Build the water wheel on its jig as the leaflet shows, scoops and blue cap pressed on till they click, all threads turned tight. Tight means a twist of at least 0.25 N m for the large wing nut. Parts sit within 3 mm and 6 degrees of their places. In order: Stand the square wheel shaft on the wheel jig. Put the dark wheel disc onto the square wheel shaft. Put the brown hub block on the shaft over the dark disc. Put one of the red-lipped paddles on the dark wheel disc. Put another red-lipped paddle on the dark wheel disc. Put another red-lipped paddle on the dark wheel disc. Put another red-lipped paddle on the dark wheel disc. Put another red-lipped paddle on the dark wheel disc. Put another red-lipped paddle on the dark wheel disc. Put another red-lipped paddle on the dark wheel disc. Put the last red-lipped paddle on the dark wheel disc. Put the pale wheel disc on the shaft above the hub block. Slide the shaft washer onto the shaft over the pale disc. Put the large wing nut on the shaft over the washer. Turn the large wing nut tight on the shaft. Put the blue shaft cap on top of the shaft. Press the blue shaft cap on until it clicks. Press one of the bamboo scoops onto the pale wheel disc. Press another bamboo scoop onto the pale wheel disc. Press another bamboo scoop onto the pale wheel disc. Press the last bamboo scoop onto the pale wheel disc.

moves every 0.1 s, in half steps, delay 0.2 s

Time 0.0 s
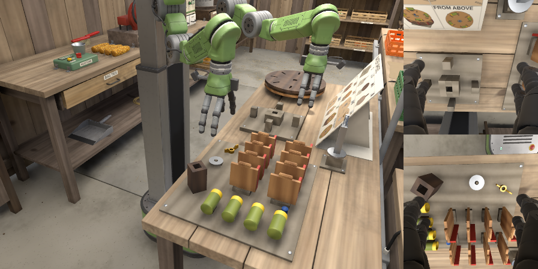C531 R512606452500600500544500590126t518426647i518574647m482574647r482426647e482571518 L595606499500600500456500410126t518574647i518426647m482426647r482574647e554559563

R499498502 L499498502
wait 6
B497496500
B489488500
B478476500
B469466500
B464460500
B463459500
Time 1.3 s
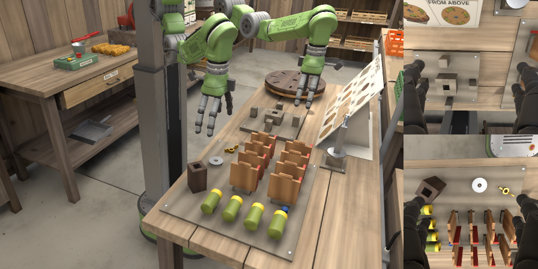C531 R506606450499600500544501590126t518426647i518574647m482574647r482426647e470571513 L588607497499600500456499410126t518574647i518426647m482426647r482574647e542559559

B466462500
B473469500
B483480500
B493492500
hold
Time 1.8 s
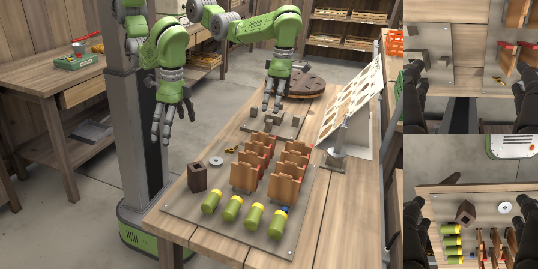C531 R479606439501600500545499590126t518426647i518574647m482574647r482426647e450571505 L561606486501600500455501410126t518574647i518426647m482426647r482574647e522559550

hold
hold
hold
hold
hold
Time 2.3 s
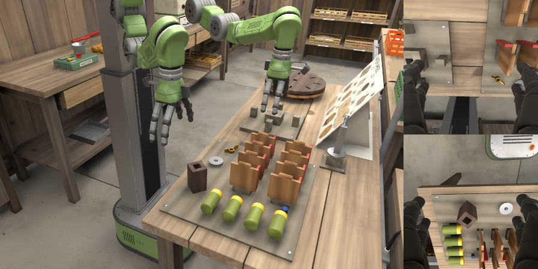C531 R479606439499600500544500590126t518426647i518574647m482574647r482426647e448571504 L562607486499600500456500410126t518574647i518426647m482426647r482574647e520559549

hold
hold
hold
R509498502500494500500t500505500i500495500m500495500r500505500 L505498519500496500500t500494500i500506500m500506500r500494500
R515500501500488500500t500511500i500489500m500489500r500511500 L505496538500490500500t500489500i500511500m500511500r500489500
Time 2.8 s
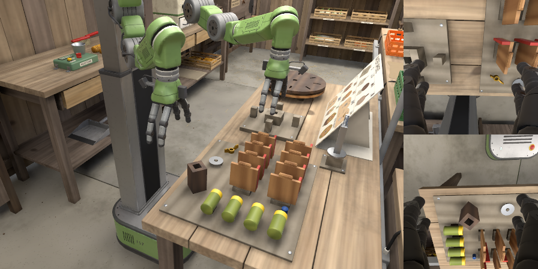C531 R478606439500600500544500590126t518426647i518574647m482574647r482426647e448571504 L560606485500600500455500410126t518574647i518426647m482426647r482574647e520559549

R525500502500480500500t500511500i500489500m500489500r500511500e506492490 L511496563500484502500t500489500i500511500m500511500r500488500e498508517
R534500504500472500500t500509499i500489499m500489499r500511499 L518496586500478502500t500491500i500511500m500511500r500489500
R544500502500468500500t500506500i500489500m500489500r500511500 L524496601500474502500t500494500i500511500m500511500r500489500
R548502503500466502500t500505500i500489500m500489500r500511500 L526498609501472504500t500495500i500511500m500511500r500489500
R548502505499464502500t500506500i500488500m500488500r500512500 L526496609501472504500t500495500i500511500m500511500r500489500
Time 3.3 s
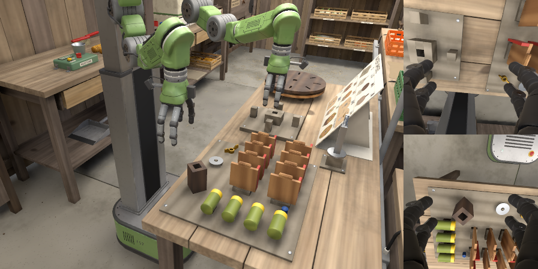C531 R483607438500600501531500595106t518439647i518560647m482560647r482440647e449570502 L563606498499600500466500406106t518561647i518439647m482439647r482560647e519562557

R548502505499462502500t500507500i500489500m500489500r500511500 L526496609503472503500t500493500i500511500m500511500r500489500
R548500505500464502500t500508500i500489500m500489500r500511500 L526496609503472505500t500492500i500511500m500511500r500489500
R546500505500464502500t500509500i500488500m500488500r500512500 L526496609503472503500t500491500i500511500m500511500r500488500
R546502505499464504500t500509500i500488500m500488500r500512500 L526496609503472503500t500491500i500510500m500510500r500490500
R547502507497466505500t500509500i500490500m500490500r500510500 L524496609501472504500t500491500i500505500m500505500r500495500
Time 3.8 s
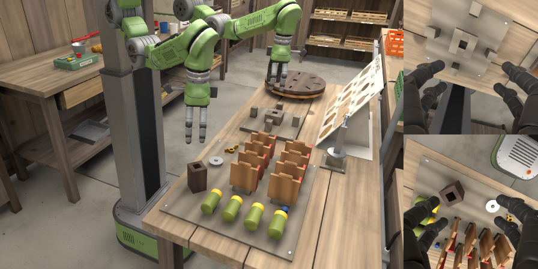C531 R497608439496600500498499600078t518449647i518543647m482543647r482457647e454568497 L570605527496600499492499400078t518551647i518457647m482457647r482543647e516564574

R547500507497466505500t500509500i500495500m500495500r500505500 L526496609501472504500t500492500i500504500m500504500r500497500
R547500509497464505500t500511500i500496500m500496500r500504500 L526496611501470504500t500499500
R545502510497464505500t500503500i500493499m500493499r500507499 L526496611501472504500t500492499i500515497m500515497r500485497
R545502510497466507500t500513497i500477493m500477493r500523493 L524498609501472504500t500497500i500501500m500501500r500499500
R545502510496466507500t500504500i500501500m500501500r500499500 L523496608501472504500t500498500i500499500m500499500r500501500
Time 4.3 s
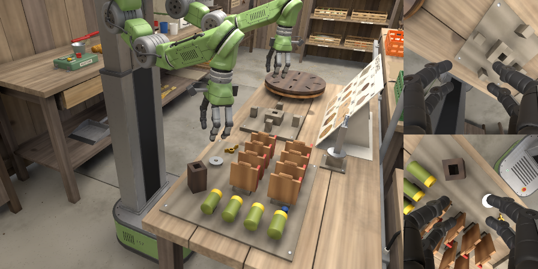C531 R510608441491600497465500594050t518465647i518530647m482530647r482470647e461567493 L577604556493600497518499402057t518539647i518466647m482466647r482534647e513563585

R545502510493464506500 L526496609500472502500t500499500i500494501m500494501r500506501
R544502510493464506500t500498501 L526496609500472502500t500498500
R544502510493466506500 L523496608500472502500
R544502512493466506500 L524494609500472502500
R544502512491466506500 L523494608500472502500
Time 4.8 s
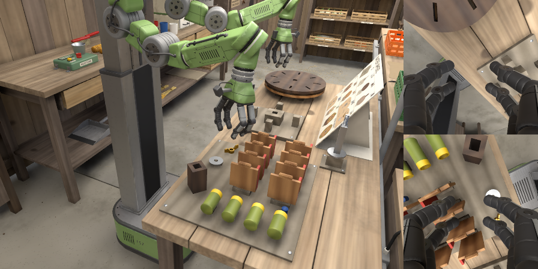C531 R523609443487598489436500577041t518471647i518528646m482528646r482472646e468565492 L584603585491599494544499410050t518534647i518468647m482468647r482532647e516560593

R542502513491466506500 L522496602500474502500
R542502513491468506500 L519496590500476502500
R542502513489468505500 L517496570500482502500
R540502513487466505500 L509496547502488500500
R540502511487466505500 L501496522502494500500
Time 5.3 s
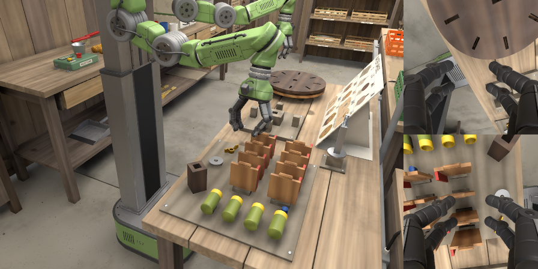C531 R535610446485596477415499553042t518471646i518529647m482529647r482471647e476565493 L591602613490599490565499424050t518533647i518468647m482468647r482532647e523557602

R540502511486468503500 L497496505
R538504512486468503500
R538502514486468503500
R536502514486468501500
R536502514485466499500
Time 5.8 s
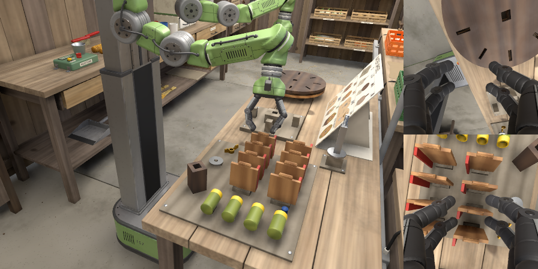C531 R547611449490592461403500524042t518471646i518529647m482529647r482471647e480566496 L592602619490599490569500428050t518533647i518467647m482467647r482532647e526556605

R536504514484468500500
R536502514483468498500
R535502516483468498500 L498498499
R534504515485468495500
R534504515485470495500
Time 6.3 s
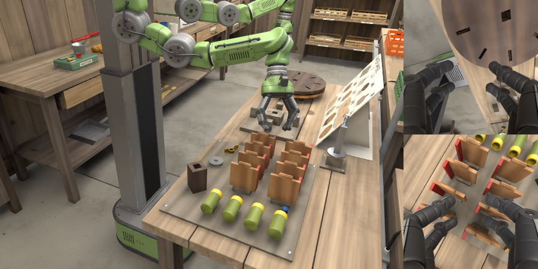C531 R558612453503585447400500494042t518471646i518529647m482529647r482471647e481568500 L592602619490599490569500428050t518533647i518467647m482467647r482532647e526556605

R534502515482470494500
R532504513482470494500
R532504513484468493500
R532504513484468492500
R532502515483470490500
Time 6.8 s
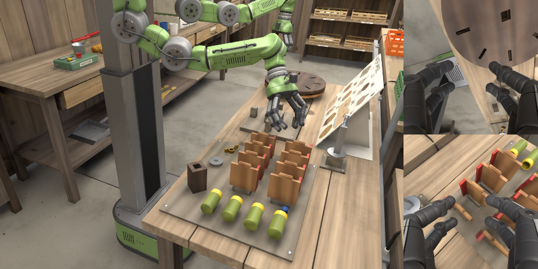C531 R570613457524574437407499463042t518471646i518529647m482529647r482471647e477573504 L592602619490599490569500428050t518533647i518467647m482467647r482532647e526556605

R530504515483470488500
R530504515483470488500
R530504515485470487500
R530504513485470487500
R530504513486470485500
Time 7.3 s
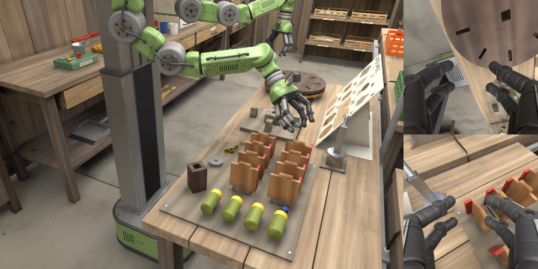C531 R579614461546562436419500441042t518471646i518529647m482529647r482471647e473577505 L592602619490599490569500428050t518533647i518467647m482467647r482532647e526556605

R530504513486470483500
R528504514486472483500
R528502514488472482500
R526502512490472482500
R523502511490476484500
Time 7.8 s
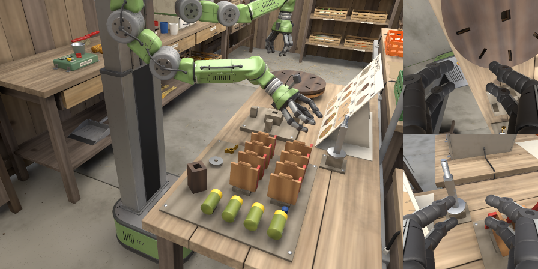C531 R589614465570546445438499421042t518471646i518529647m482529647r482471647e468581505 L592602619490599490569500428050t518533647i518467647m482467647r482532647e526556605

R516502508493482487500
R510502506496486491500
R503500503
R500498500500498498500
hold
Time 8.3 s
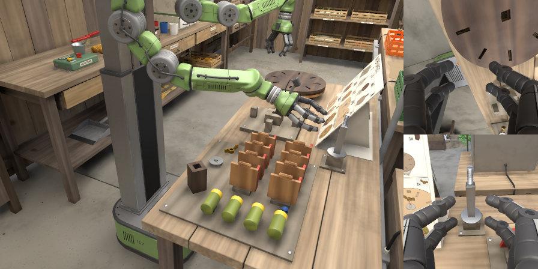C531 R595615469585532458455500410042t518471646i518529647m482529647r482471647e466583504 L592602619490599490569500428050t518533647i518467647m482467647r482532647e526556605

hold
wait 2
R496498499
R493498497 L495496497
hold
hold
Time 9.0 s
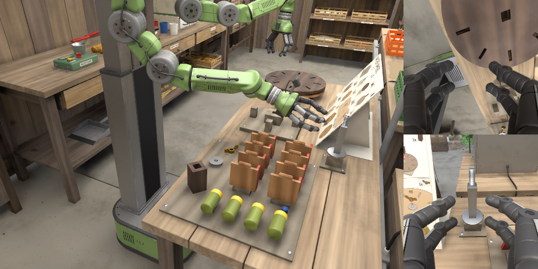C531 R595615469585531458456500410042t518471646i518529647m482529647r482471647e466583504 L592602619490599490569500428050t518533647i518467647m482467647r482532647e526556605

hold
R509504494t500501500i500499500m500499500r500501500
R523510486t500508498i500488497m500488497r500512497
R538514477500502498500t500502500i500498500m500498500r500502500
R547518472t500505500i500493499m500493499r500507499
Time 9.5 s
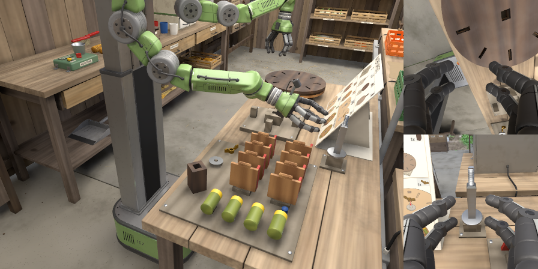C531 R597616468585531458456500410041t518472646i518528647m482528647r482472647e467583504 L592602619490599490569500428050t518533647i518467647m482467647r482532647e526556604

R544518475t500513496i500481494m500481494r500519494
R536514479t500500501i500502501m500502501r500498501
R529510483
R525506486i500513503
R514504490i500506501
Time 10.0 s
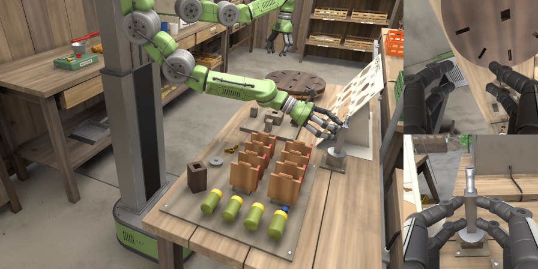C531 R608620462585530457455500411021t518480645i518517645m482517645r482483645e480582501 L592602619490599490569500428050t518533647i518467647m482467647r482532647e526556604

Rt500499500i500502500
Ri500499500
Rt500504500i500497500m500497500r500503500
Rt500506500i500492500m500491500r500509500
Rt500506500i500489500m500489500r500511500
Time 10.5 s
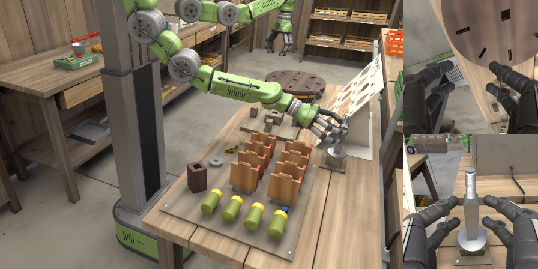C531 R611621460585530457455500411034t518475647i518525646m482525647r482475647e485581500 L592602619490599490569500428050t518533647i518467647m482467647r482532647e525556604

Rt500506500i500495500m500495500r500505500
Rt500505500i500495500m500499500r500504500
Rt500505498i500493497m500491497r500508497
Rt500511495i500483493m500481492r500518492
Rt500514493i500479490m500477489r500521490
Rt500513494i500480491m500478490r500520491
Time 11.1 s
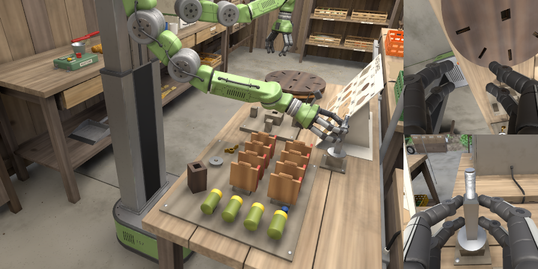C531 R611621460585531457455500411017t518484647i518517647m482517647r482484647e485581500 L592602619490599490569500428050t518533647i518467647m482467647r482532647e526556604

Rt500514494i500479491m500477490r500522490
Rt500515493i500477489m500475488r500524488
Rt500516493i500476489m500474488
hold
R496494499r500525488
R496482499
R498466499
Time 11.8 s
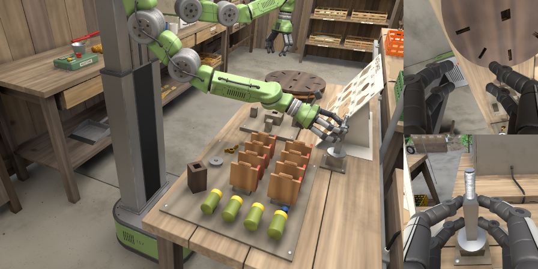C531 R611621460585531457455500411014t518485646i518515646m482515646r482485646e485581500 L592602619490599490569500428050t518533647i518467647m482467647r482532647e525556604

R498450500
R497444503
R495448505
R492454510t500515493i500477489m500475488r500524488
R482466527
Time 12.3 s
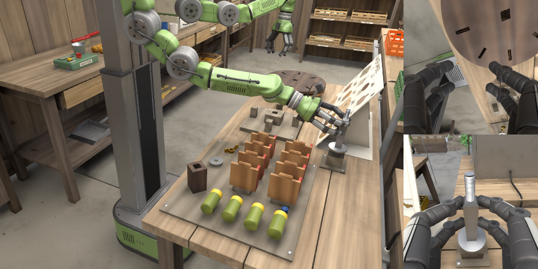C531 R611614460585531457455500411014t518485646i518515646m482515646r482485646e483578500 L592602619490599490569500428050t518533647i518467647m482467647r482532647e525556604

R470472548
R459476571
R452478585
R449484590
R448490592
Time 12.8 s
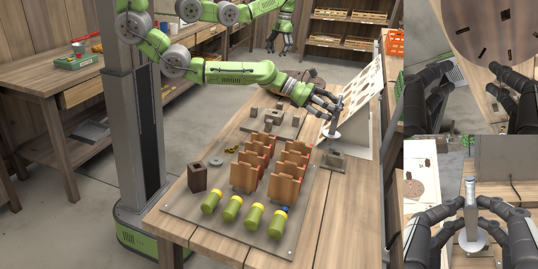C531 R606605471585531457455500411014t518485646i518515646m482515646r482485646e475579504 L592602619490599490569500428050t518533647i518467647m482467647r482532647e525556604

R448496592
R449498590
R449498590
R450500592
R450500592
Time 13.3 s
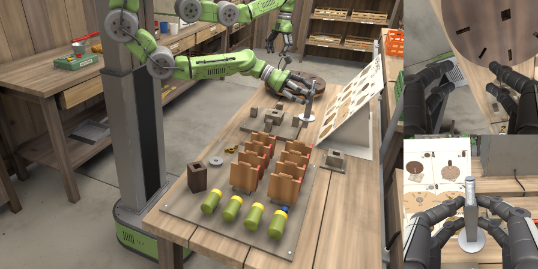C531 R592604495585531457455500411014t518485646i518515646m482515646r482485646e463581509 L592602619490599490569500428050t518533647i518467647m482467647r482532647e526556604

R448502592
R453502587500498498500
R457502578
R467500559
R476500538
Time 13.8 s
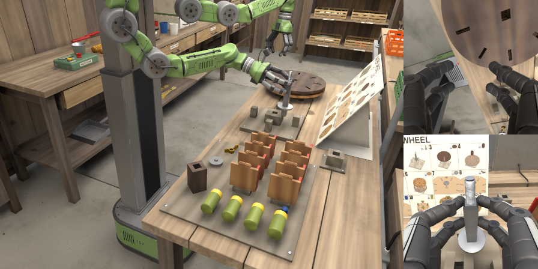C531 R578605522585530458455500410014t518485646i518515646m482515646r482485646e456582512 L592602619490599490569500428050t518533647i518467647m482467647r482532647e526556604

R488500519
R495498505
hold
hold
R498500499500502500500
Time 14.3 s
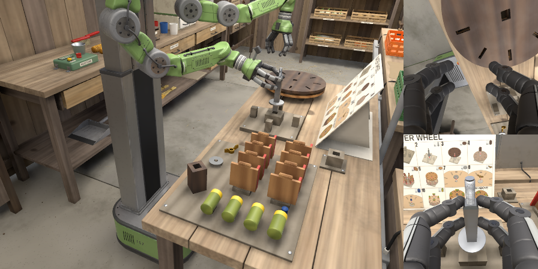C531 R574605529585530458455500410014t518485646i518515646m482515646r482485646e456582513 L592602619490599490569500428050t518533647i518467647m482467647r482532647e526556604

R498504499500502502500
R498508499
R498510499
R498516499
R498520499
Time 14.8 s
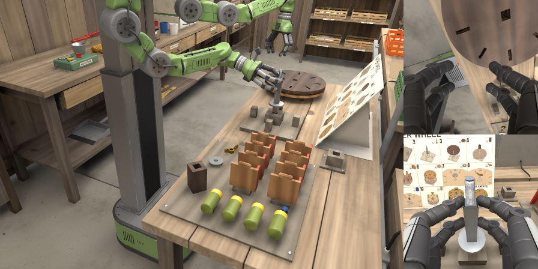C531 R574608529585531457455500411014t518485646i518515646m482515646r482485646e457583513 L592602619490599490569500428050t518533647i518467647m482467647r482532647e526556604

R496526501
R496530501
R496526499
R498514499
R496506499
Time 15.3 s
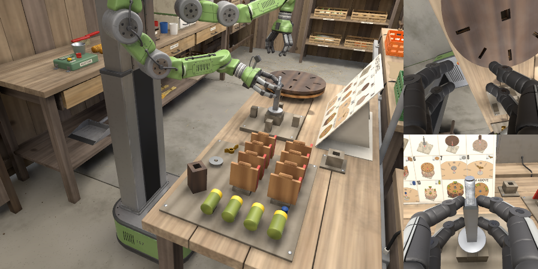C531 R574615529585531457455500411014t518485646i518515646m482515646r482485646e458584514 L592602619490599490569500428050t518533647i518467647m482467647r482532647e526556604

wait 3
R498502499t500508497i500487495m500486495r500513495
Rt499500500i500499500m500499500r500501500
Rt500499500i500501500m500501500r500499500
Rt500499500i500501500m500501500r500499500
Rt500498500i500501500m500501500r500499500
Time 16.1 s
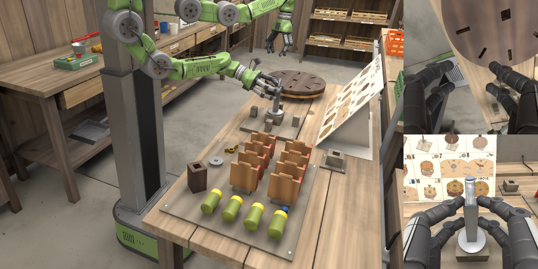C531 R574616529585531457455500411017t518484646i518517646m482517647r482484646e458584514 L592602619490599490569500428050t518533647i518467647m482467647r482532647e526556604

Rt500498500i500502500m500502500r500498500
Rt500492500i500509500m500509500r500491500
Ri500508500m500508500
Ri500505500
Rm500502500
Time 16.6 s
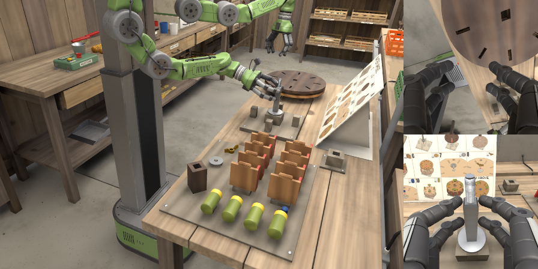C531 R574617529585531457455500411025t518480646i518520646m482521647r482480646e458584514 L592602619490599490569500428050t518533647i518467647m482467647r482532647e526556604

R498488500
R498474500
R498462500503504503500t500494500i500506500m500505500r500495500
R498460499506508509500t500492500i500508500m500507500r500493500
R498462500509512512500
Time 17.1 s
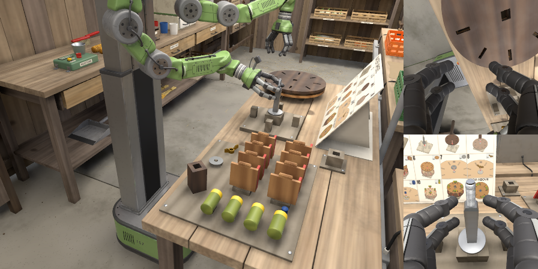C531 R574614529585531457455500411035t518475646i518525646m482526647r482474647e458584514 L592602619490599490569500428050t518533647i518467647m482467647r482532647e526556604

R498474500510516518500i500503500
R500480500513518522500
R500482500516520523500
R498482500516520523500
R498482499518520523500
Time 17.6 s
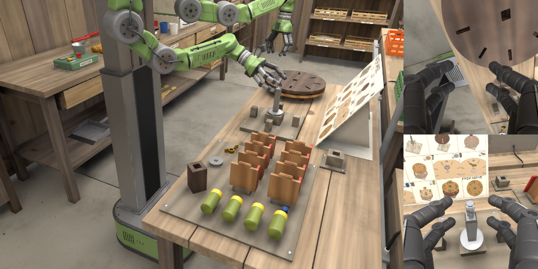C531 R574607529574546451445500417050t518467646i518533646m482533647r482467647e463579517 L592602619490599490569500428050t518533647i518467647m482467647r482532647e526556604

R496482499519522520500
R496480499519522518500
R496480499519522518500
R494480499519522518500
R491482498521522518500
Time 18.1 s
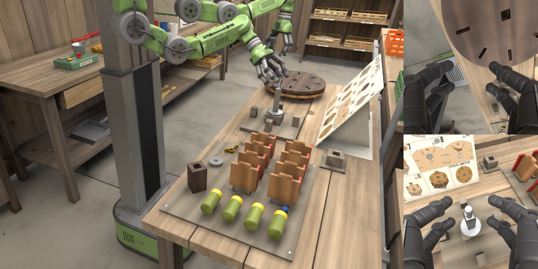C531 R573602529551569448428501431050t518467646i518533646m482533647r482467647e477570523 L592602619490599490569500428050t518533647i518467647m482467647r482532647e526556604

R491482498520524516500
R489484496520524514500
R487484497522524513500
R487486497522524513500
R485488495521524511500
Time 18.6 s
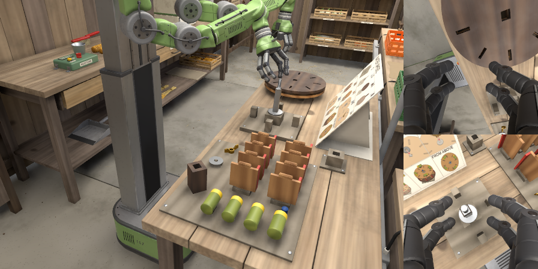C531 R571598529528584454415500448050t518467646i518533646m482533647r482467647e486562525 L592602619490599490569500428050t518533647i518467647m482467647r482532647e525556604

R482492494523526509500
R483492496522526507500
R480494494520526508500
R480496492520526508500
R480500492522526505500
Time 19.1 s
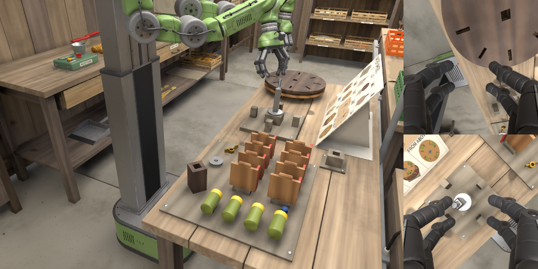C531 R567597528512593466406501467050t518467646i518533646m482533647r482467647e490558523 L592602619490599490569500428050t518533647i518467647m482467647r482532647e525556604

R480500492521528503500
R478500493521528503500e497496480
R478500493519530502500
R478502493518530500500
R475504491516530500500
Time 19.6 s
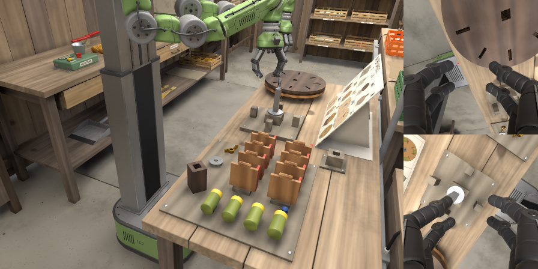C531 R562597527501599484400500492050t518467646i518533646m482533647r482467647e489557518 L592602619490599490569500428050t518533647i518467647m482467647r482532647e525556604

R475504491516530500500
R475506491516530498500
R475506491514532497500
R475506491512534497500
R475508491511532495500
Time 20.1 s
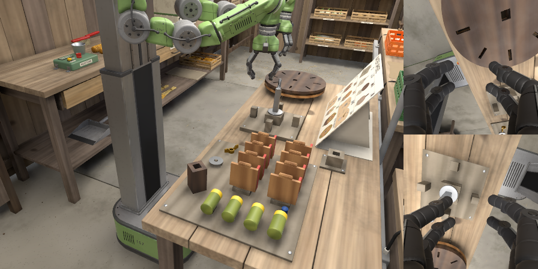C531 R556598526500600500402500521050t518467646i518533646m482533647r482467647e485561513 L592602619490599490569500428050t518533647i518467647m482467647r482532647e525556604

R475508491509532496500
R475508491507534496500
R475508491507534496500
R477508491505534497500
R477508491502532500500
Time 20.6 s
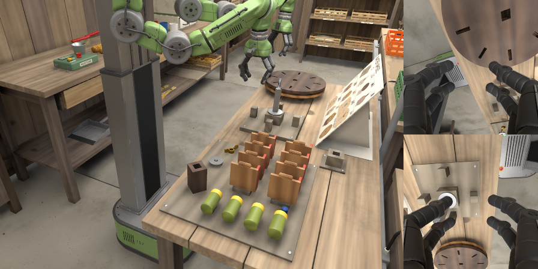C531 R550600524506599509414500550050t518467646i518533646m482533647r482467647e477569510 L592602619490599490569500428050t518533647i518467647m482467647r482532647e526556604

R482508492502526500500
R486508493500518500500
R491504496500510500500
R494500499500504500500
Re485458499
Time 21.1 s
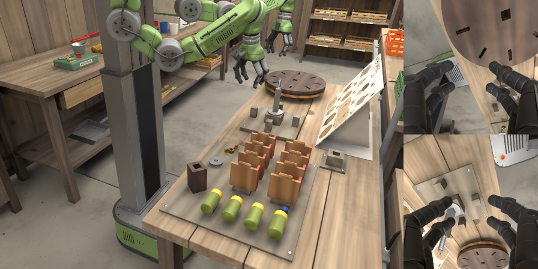C531 R546602522510599510430500571050t518467646i518533646m482533647r482467647e471575509 L592602619490599490569500428050t518533647i518467647m482467647r482532647e526556604

hold
hold
B500502500
B501508500
B502517500
B503527500
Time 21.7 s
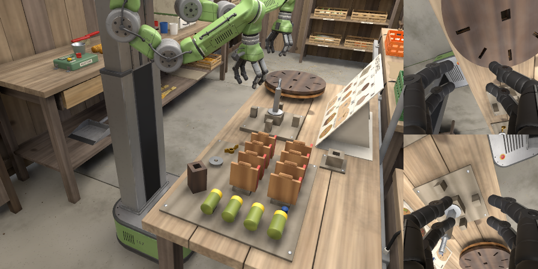C531 R545603522510599509431500572050t518467646i518533646m482533647r482467647e471575509 L592602619490599490569500428050t518533647i518467647m482467647r482532647e526556605

R504500507 B504535500
B504542500
B505548500
B506553500
B506555500
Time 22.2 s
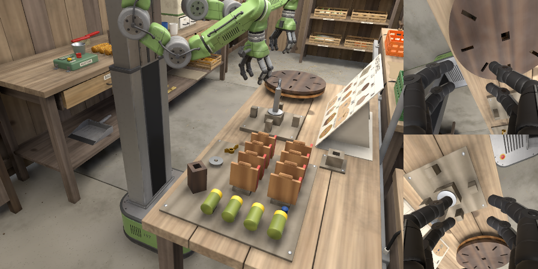C531 R554603535510599510431500572050t518467646i518533646m482533647r482467647e479575522 L600601631490599490569500428050t518533647i518467647m482467647r482532647e534556618

B506557500
B506556501
B506556501
B505552500
B505548500
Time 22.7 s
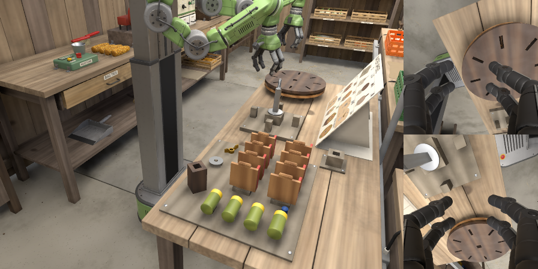C531 R570603561510599509431500572050t518467646i518533646m482533647r482467647e495575547 L617602657490599490569500428050t518533647i518467647m482467647r482532647e550556643

B505542500
B504535500
B503527500
B502518500
B501509500
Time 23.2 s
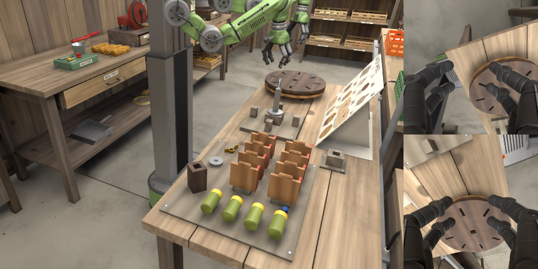C531 R585603583510599509431500572050t518467646i518533646m482533647r482467647e510575571 L631602680490599490569500428050t518533647i518467647m482467647r482532647e565556666

hold
hold
hold
hold
hold
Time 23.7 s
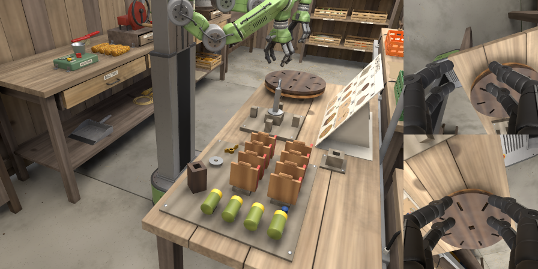C531 R586603586510599509431500572050t518467646i518533646m482533647r482467647e511575572 L632601683490599490569500428050t518533647i518467647m482467647r482532647e566556668

R500514502 L506510492
R498532500e492514500 L513518476e508506492
R498556500e494510499 L521528460e514504489
R498576499e490506500 L528538446e521514485
R498584500 L536550436
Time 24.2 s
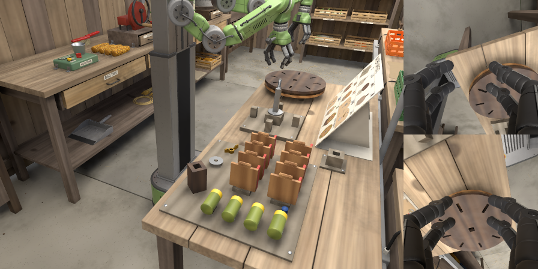C531 R587606586510599509431500572050t518467646i518533646m482533647r482467647e511577573 L634604681490599490569500428050t518533647i518467647m482467647r482532647e567557668

R499580502 L542554433
R499562502 L544558432
R498542500 L544556432
R498520499 L538552436
R496506499 L534544443
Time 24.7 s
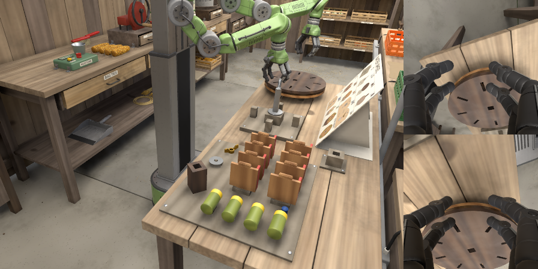C531 R587626586509599509431500572050t518467646i518533646m482533647r482467647e506581572 L645617664489599490569501428050t518533647i518467647m482467647r482532647e575563663

L524532455
L515520470
L507510486
hold
hold
